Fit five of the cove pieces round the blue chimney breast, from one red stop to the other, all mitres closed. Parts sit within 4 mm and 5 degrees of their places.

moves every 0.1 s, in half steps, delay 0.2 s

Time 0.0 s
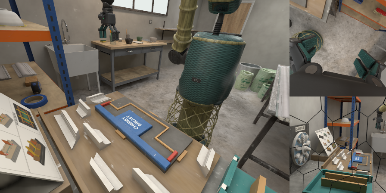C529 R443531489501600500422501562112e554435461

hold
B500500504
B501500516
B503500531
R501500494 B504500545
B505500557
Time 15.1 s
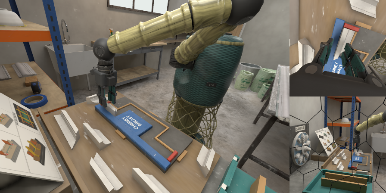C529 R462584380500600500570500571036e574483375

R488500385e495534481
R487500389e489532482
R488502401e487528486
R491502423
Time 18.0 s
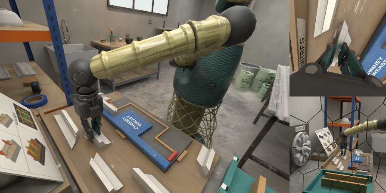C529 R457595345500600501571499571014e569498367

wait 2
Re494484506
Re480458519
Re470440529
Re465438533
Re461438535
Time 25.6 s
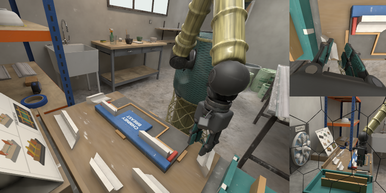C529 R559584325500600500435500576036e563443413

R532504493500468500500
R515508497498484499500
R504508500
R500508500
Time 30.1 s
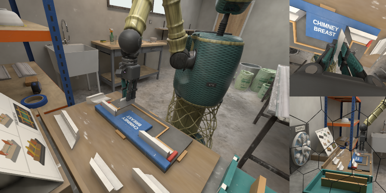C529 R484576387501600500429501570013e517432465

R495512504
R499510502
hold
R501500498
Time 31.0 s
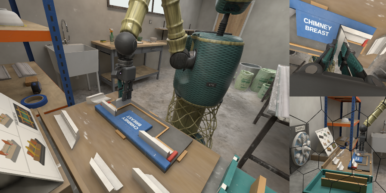C529 R483579388500600500429500570013e516433464

R504526493
R499532495
R496532495
R494528494
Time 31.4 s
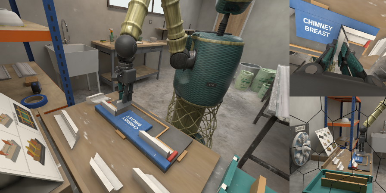C529 R483584387501600501429500570013e514435459

R496524495
R498520499
R500514500
R503512499
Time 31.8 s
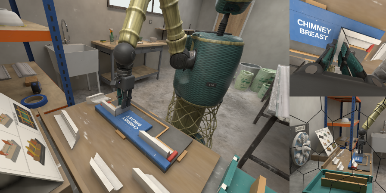C529 R482589386501600501429500570014e511437454

R503508499
R503504499
hold
R503502499
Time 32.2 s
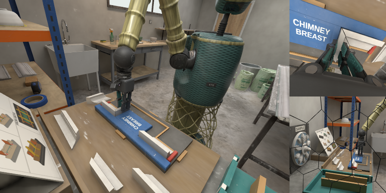C529 R482591386500600501429500570014e511438453

hold
hold
R503502499498500499522
hold
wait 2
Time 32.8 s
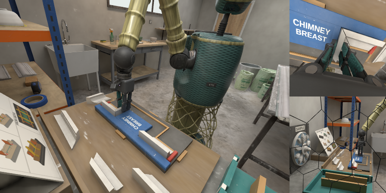C529 R482592386501600501429500570036e510438453

R499494502
R499486502
R499478502500502500500
R499470502500506500500
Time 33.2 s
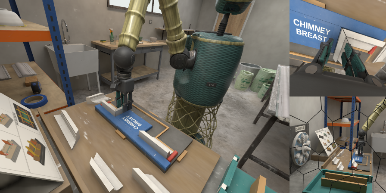C529 R482591386501600500429501570036e510437454

R493470505500518500500
R484476512500536500500
R473486519500556500500
R465496524500572500500
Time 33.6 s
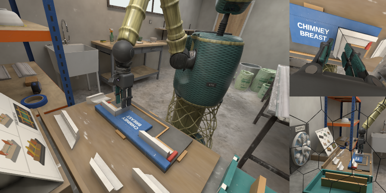C529 R479585388501600500444501583036e515435457

R461500528502582501500e533494471
R458500529502586501500e531498467
R458498529500588500500e533500463
R458500529500588500500
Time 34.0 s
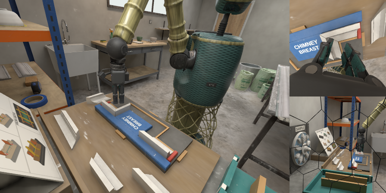C529 R470584394501600500502500600036e521433451

R458500529500588500500
R459500532500586500500
R459498532500586500500
R460500530502586501500
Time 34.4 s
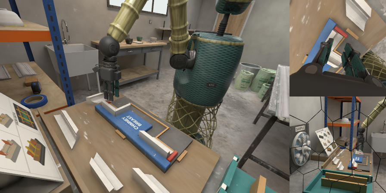C529 R461584401501600499563500578036e527434443

R459500527502586501500e516516447
R459500527500586500500
R459500532500586500500
R459500532500586500500
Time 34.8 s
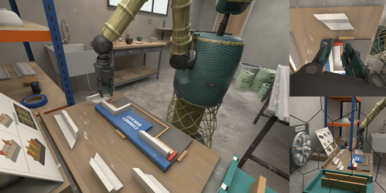C529 R453584406501600499595500531036e531438432

R461500528500586500500
R458500529502588501500
R461500528502580501500
R465500524500570500500
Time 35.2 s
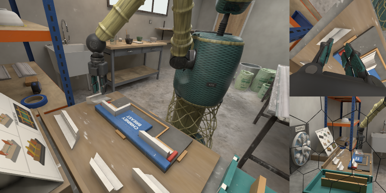C529 R443584413500600500592500460036e532444419

R475500520500554500500
R486504513502534501500
R494508506502516501500
R499508502
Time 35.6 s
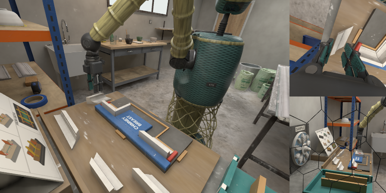C529 R438585417500600500572500431036e532450410

R499506502
R500504500500500500500
R503502499
hold
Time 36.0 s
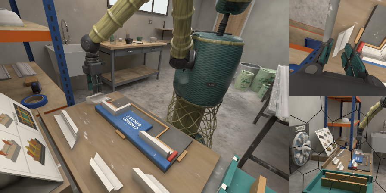C529 R438587417500600500571500430036e531451410

R502500501
hold
hold
R502508501
R502518501
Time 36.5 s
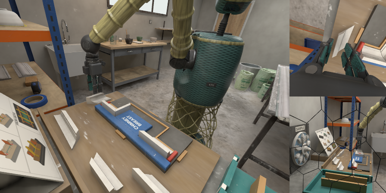C529 R438587417500600500571500430036e531451410

R502528501
R502532501501500498500
R502526501
R503518499
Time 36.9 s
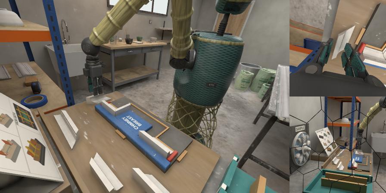C529 R439592417501600501572500430036e527453409

R503510499
hold
hold
R499500502500500500464
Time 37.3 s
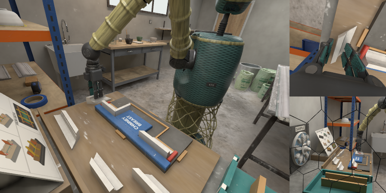C529 R439595417501600501572500430036e526454408

hold
hold
R503498499
hold
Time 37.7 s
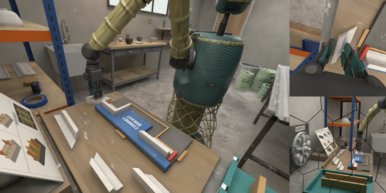C529 R438595417501600501572500430013e525455408

hold
hold
hold
R500494500e496490511
R500482500e496478511
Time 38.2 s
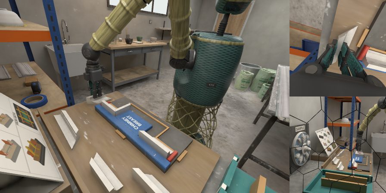C529 R439595417501600501572500430013e526454408

R502466501e498466503
R502452501e503456499
R502444501e506452501
R500448500e506456501
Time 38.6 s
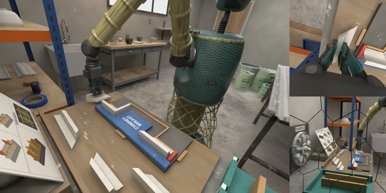C529 R439589417501600501572500430013e525448410

R500456500e502460501
R501460498e500460500
R503460499e498460499
R502460501e498460499
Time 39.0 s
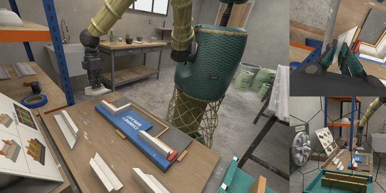C529 R438579417501600501571500430013e526439410

R502468501e494462499
R500484500e491476499
Re496492500
hold
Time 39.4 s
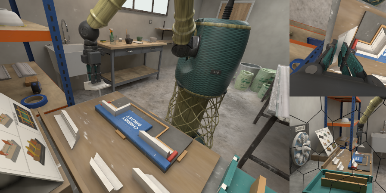C529 R439573417501600501572500430013e525431409

hold
hold
R506496497
R512498491
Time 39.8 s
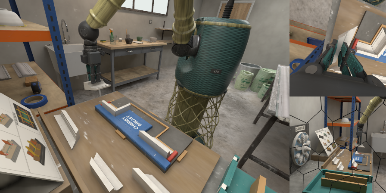C529 R439573417501600501572500430013e525431409

R532498477
R552498461
R573496445
R585496436
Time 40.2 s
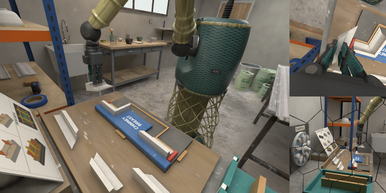C529 R445573412501600501572500430013e531431407

R592498428
R595498427498500499500
R595498427
R596498426
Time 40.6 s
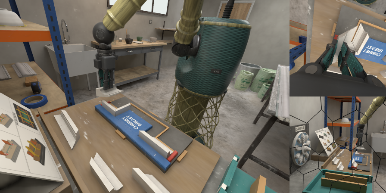C529 R464573398500600501572500430013e550431401

R597498424
R594498425
R593498426e584506498
R593500426e551482524
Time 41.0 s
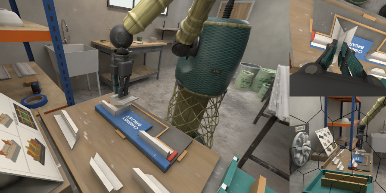C529 R487572380500600501571500430013e571433397

R593498426e514460545
R590496427498500499500e506462542
R582498434e505474531
R570504446e500484521
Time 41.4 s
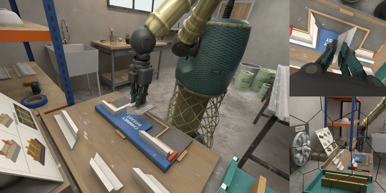C529 R504573366500600501571501430013e579428403

R544510463e493494508
R523518481e491502495
R509522492498500499500e489506491
R502520497
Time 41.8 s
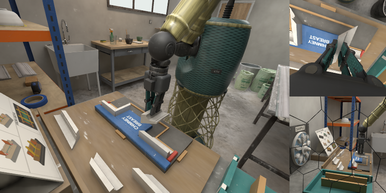C529 R515575358500600501571500430013e580427405

R500514500e499508490
R499506502e509508489
hold
hold
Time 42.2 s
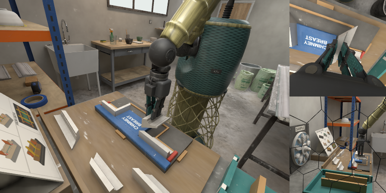C529 R515578358500600500571500430013e579429402

hold
R500500500
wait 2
R500500500
hold
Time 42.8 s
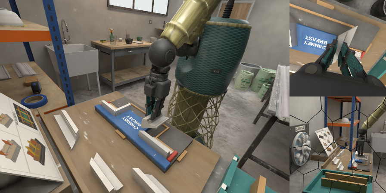C529 R515579358500600500571500430013e580429402

hold
hold
R499506502
R499516502502500501500
R497526498
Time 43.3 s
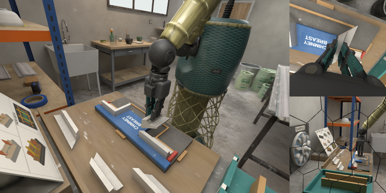C529 R515579358500600500571500430013e579430402

R496532495
R494532494
R494530494
R496524495
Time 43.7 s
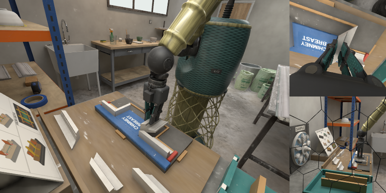C529 R514586357500600501571501430013e576433397

R499518497
R500514500
R500510500
R500508500
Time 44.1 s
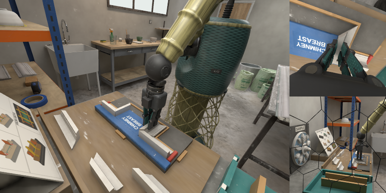C529 R513591356500600501571501430014e573436394

hold
R502504501
hold
hold
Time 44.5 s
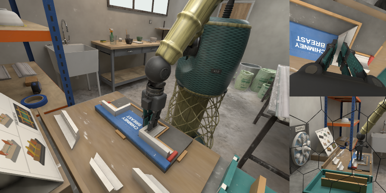C529 R513591356500600501571501430014e573436394

R502504501500500500522
hold
hold
hold
R500494500
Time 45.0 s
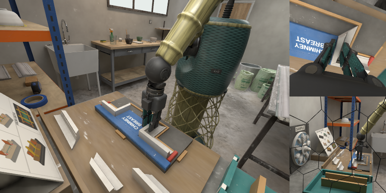C529 R513592356500600501571501430035e573437394

R500486500
R500476500
R500468500
R490470501500494500500
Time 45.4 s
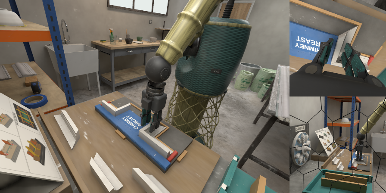C529 R513589356500600501571501430036e574435395

R471480502500486500500
R442488504500472500500
R412494505500456500500
R392498507500444500500e377492517
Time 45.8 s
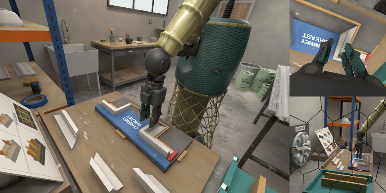C529 R507584357500600501579501438036e570433398

R381500506500438500500e365498522
R377500506500436500500
R374500506499434502500
R374498506499434502500
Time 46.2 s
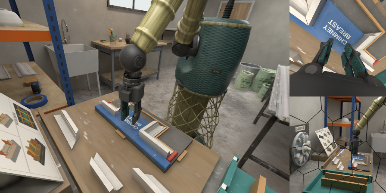C529 R485584358500600501596500472036e542432402

R375498509499436502500
R375500509499436502500e380522544
R376500507500436500500e381526547
R383498507500438500500e394530545
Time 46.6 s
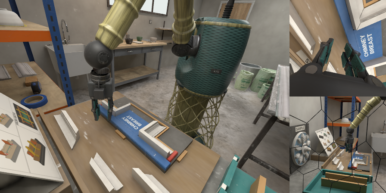C529 R458584359500600500598500521036e516436410

R393498506499444502500e409530542
R419500504499458502500e430528534
R448502502499472502500
R477506500499486502500
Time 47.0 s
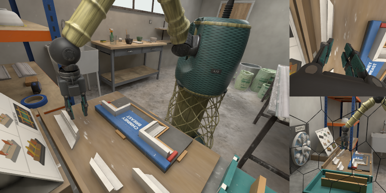C529 R432585361501600500578499563036e495442419

R494506499
R503506499
R502504501
R503502499
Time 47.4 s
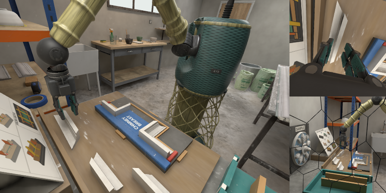C529 R428586361500600500574500568036e492444419

hold
R503500499500498500500
hold
hold
